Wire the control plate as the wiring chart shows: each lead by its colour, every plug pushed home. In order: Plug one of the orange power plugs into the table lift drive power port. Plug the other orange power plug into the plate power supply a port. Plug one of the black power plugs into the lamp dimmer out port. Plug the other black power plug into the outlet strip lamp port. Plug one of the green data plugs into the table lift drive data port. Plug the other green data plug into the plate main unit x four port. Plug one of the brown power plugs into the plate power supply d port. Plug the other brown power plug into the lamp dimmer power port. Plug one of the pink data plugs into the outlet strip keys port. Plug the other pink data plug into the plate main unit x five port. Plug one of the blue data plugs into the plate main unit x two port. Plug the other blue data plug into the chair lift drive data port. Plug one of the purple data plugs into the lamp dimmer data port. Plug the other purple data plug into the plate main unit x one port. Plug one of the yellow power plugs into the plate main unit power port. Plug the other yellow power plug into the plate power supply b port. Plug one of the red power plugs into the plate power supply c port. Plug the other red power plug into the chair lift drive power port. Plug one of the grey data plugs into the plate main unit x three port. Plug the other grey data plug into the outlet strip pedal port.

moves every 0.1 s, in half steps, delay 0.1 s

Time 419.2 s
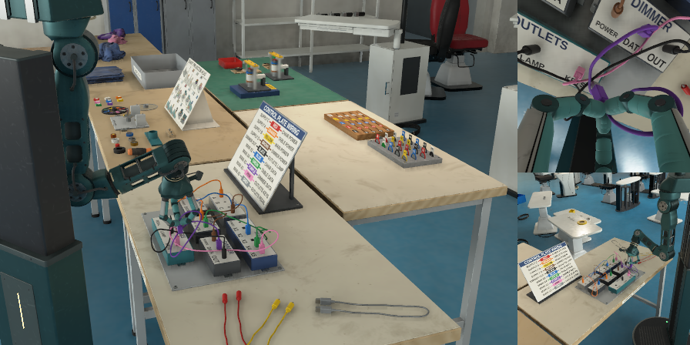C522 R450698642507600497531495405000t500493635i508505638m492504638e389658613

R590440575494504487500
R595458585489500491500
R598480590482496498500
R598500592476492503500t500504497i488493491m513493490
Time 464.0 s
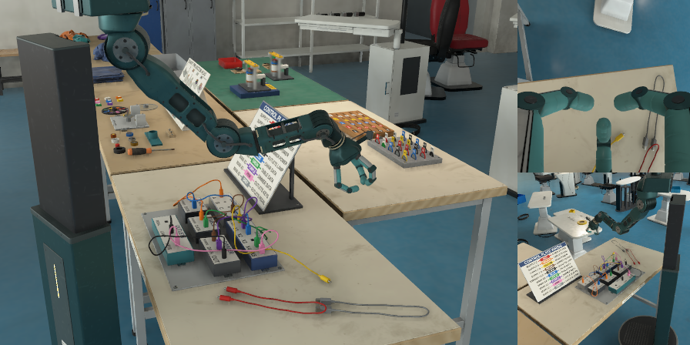C522 R581677655551584483471498404028t500478637i519511636m481511636e480635642

R494496501
hold
hold
R502502502500498500500
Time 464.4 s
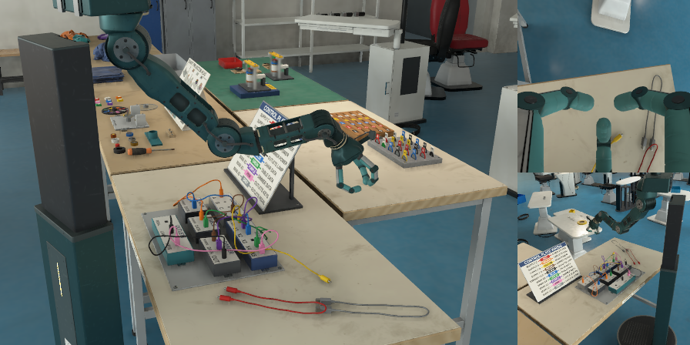C522 R581676654552584482471498404028t500478637i519511636m481511636e481635642

hold
hold
hold
R486518486498502500500
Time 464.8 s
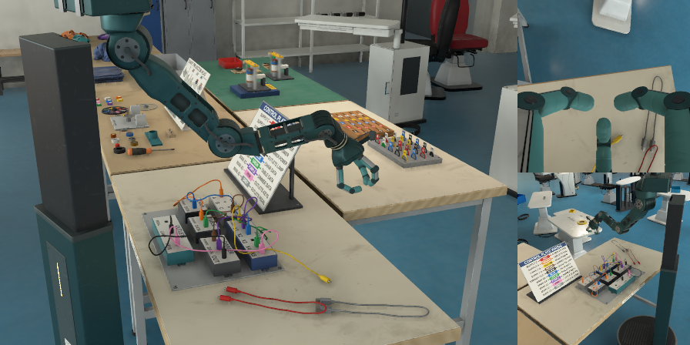C522 R582677654552584483472498404028t500478637i519511636m481511636e481636642

R474542471494504503500
R462566456491506505500
R455578447489506505500
R444590439489508507500
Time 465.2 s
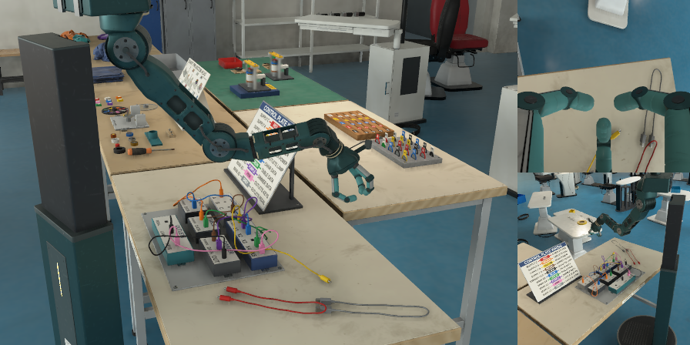C522 R577684649550584478469494405028t500478637i519511636m481511636e477639640

R437594435487508508500
R433596432485508508500
R431596432485508508500
R434588438487508506500
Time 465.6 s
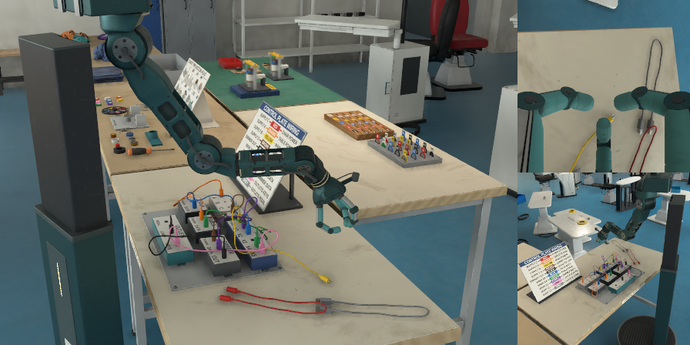C522 R564704635544584468465483408028t500478637i519511636m481511636e467646637

R441580445489508505500
R452566456489506505500
R462550469491506505500
R478528485
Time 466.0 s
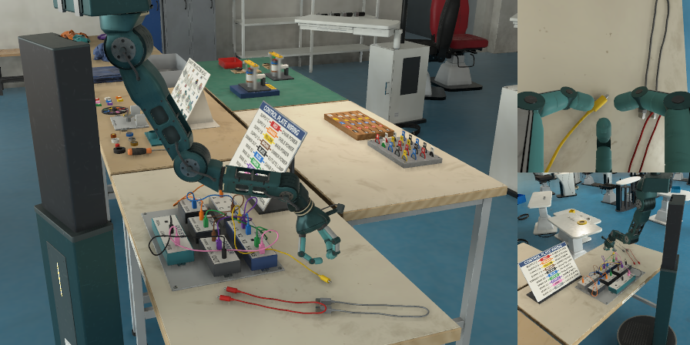C522 R552721623538582458461474412028t500478637i519511636m481511636e459651635

R493510495
hold
hold
R500498500
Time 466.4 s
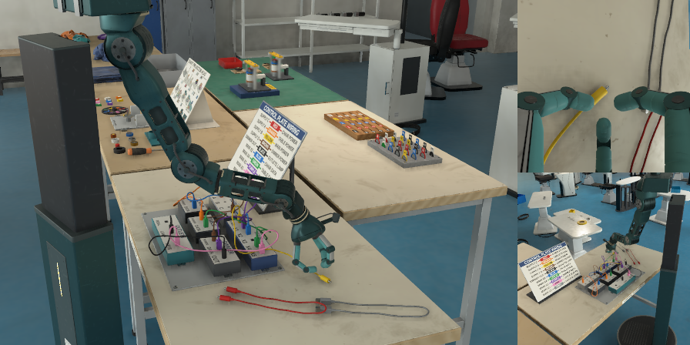C522 R549725621537582456460471413028t500478637i519511636m481511636e458651635

hold
R500508500500498500500
R502524502500494500500
R504530501500494500500
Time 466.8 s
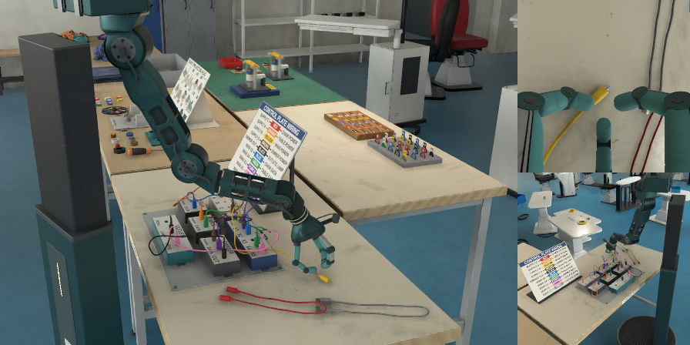C522 R549726621537582456461471413028t500478637i519511636m481511636e458651635

R504526499500496500500
R500522500
R500518500
R500514502t500505500i496498500m504497500
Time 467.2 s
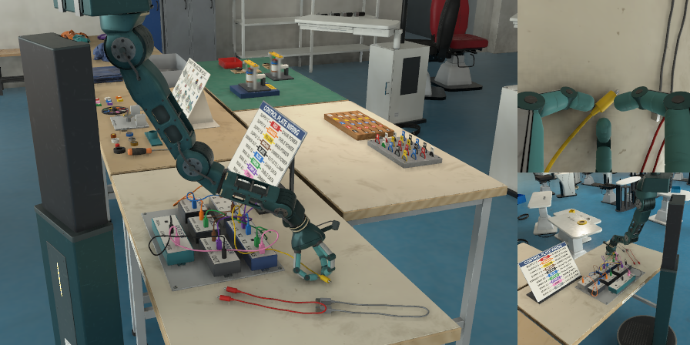C522 R549731621538582457463471412028t500478637i519511636m481511636e462649634

hold
Ri496498500
Rt500504500i496498500m504498500
Rt500504500i496498500m504498500
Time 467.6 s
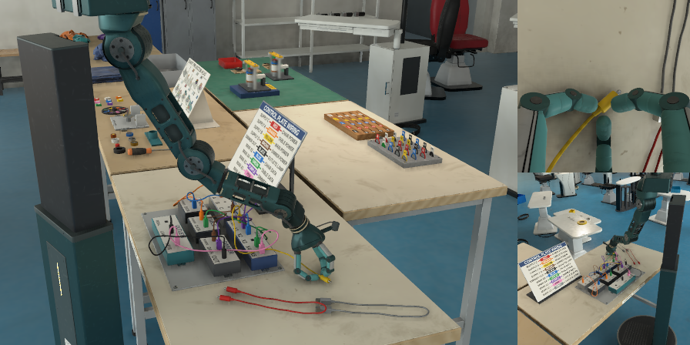C522 R550731621538582457463471412019t500483637i516509636m484509636e463649634

Rt500504500i496498500
Rt500504500i496498500m504498501
Rt500499500i500500501
Rt500501499i498499499m501500499
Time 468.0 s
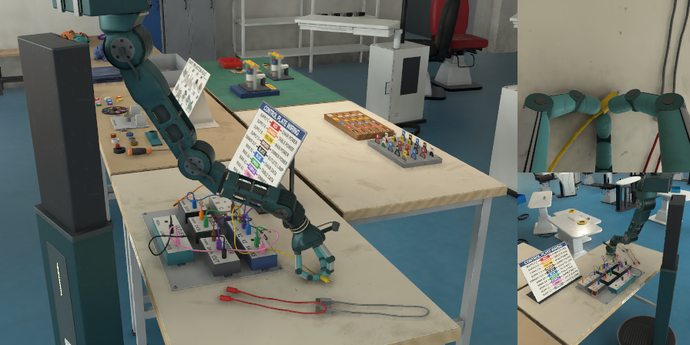C522 R550732621538582457463471412012t500487637i513508637m488507637e463649634

Rt500503497i495497496m504498496
R500508500
Ri496498498m503498498
R498508500i498499500
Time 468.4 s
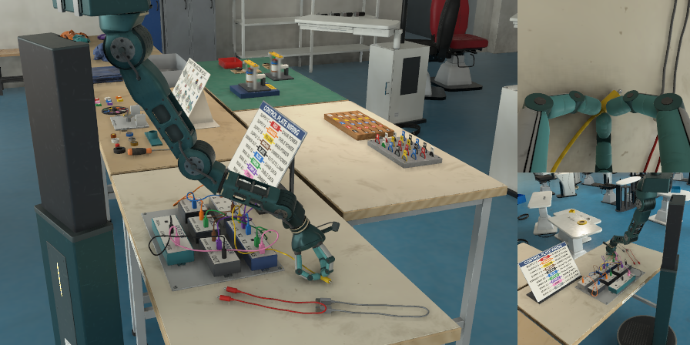C522 R550732621538582457463471412009t500487636i510506634m489506634e463649634

R498510500
R498512500i500500502
R500514500
hold
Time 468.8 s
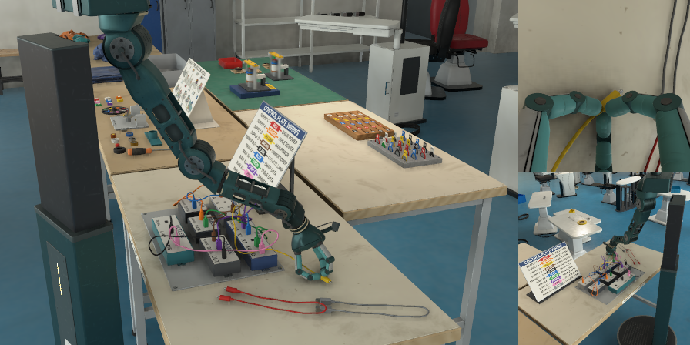C522 R550732621539582457463471412008t500488635i510506633m489506635e463648634

Rm501499500
R498514500m501499500
Rm501499500
R498510500t500502498i500500502m501498499
R498504500
R498492500t500503498m501498499
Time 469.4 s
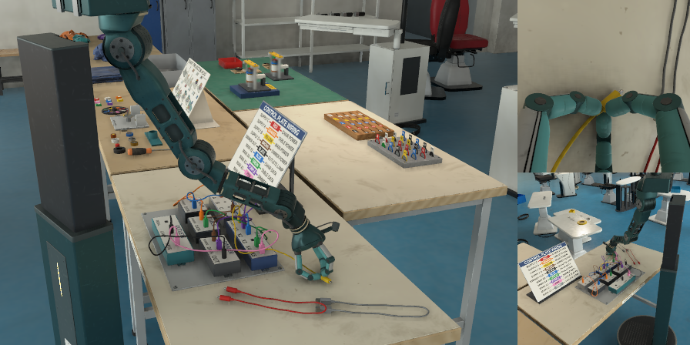C522 R550732621538582457463471412008t500488635i510506634m489506635e464648634

R498476500m501498499
R498464500t500504498i499499501m502498499
R498458498i496498498m503497499
R500466500t500501500i497498498m503498499
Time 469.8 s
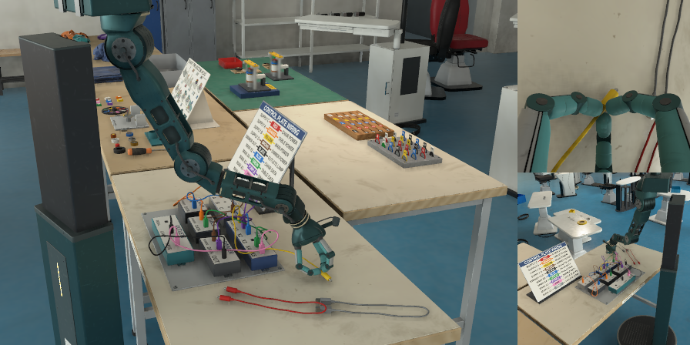C522 R550727621538582458463471412007t500490635i510506635m489506635e460650634

R500484500t500502500i496498498m504498498
Ri499499499m503498498
hold
Ri499500500
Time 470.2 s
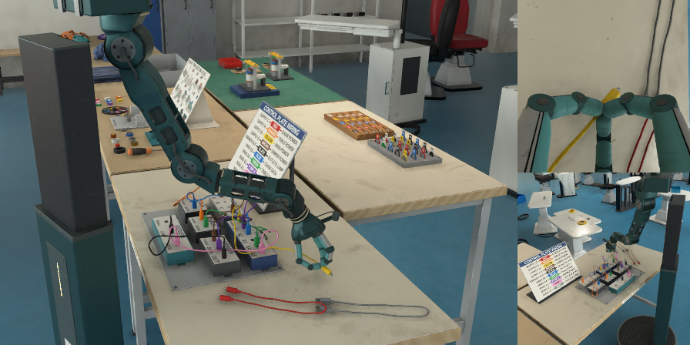C522 R549724621538582457463471412003t500490635i507504633m490506635e458651634

R500498500t500502499m504498498
R500494500498498498500t500503499
R503474506492488497500
R503450512483476496500
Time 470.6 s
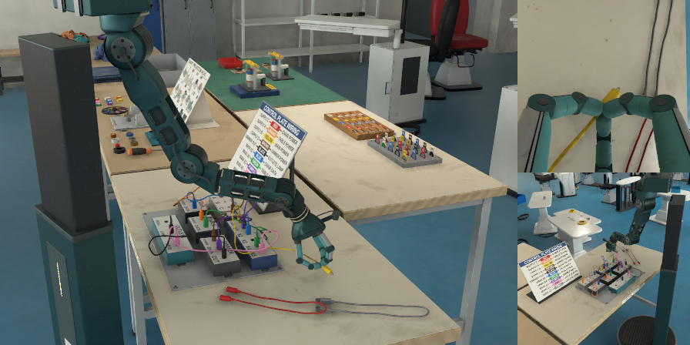C522 R550722621539581457464470411003t500490636i507504634m490506636e458651634

R502422516477468491500
R500402514470462488500
R494384513464460486500t500504498i497499499m506497497
R489372511460460487500t500505497i496498498m507496495
